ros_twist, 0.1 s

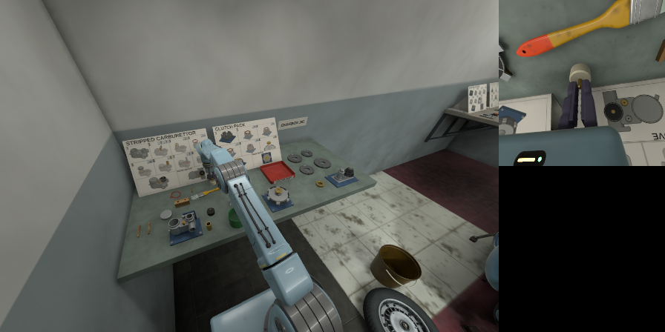R 768 75 847, 1 0 -100, -2 100 0, 6. Camera 20 151 1468, 74 -31 -60, -38 -92 0

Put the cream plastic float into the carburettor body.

twist: {linear: {x: -0.066, y: 0.049, z: 0.090}, angular: {x: 0.00, y: 0.00, z: 0.00}}
gripper: {position: 0.000}
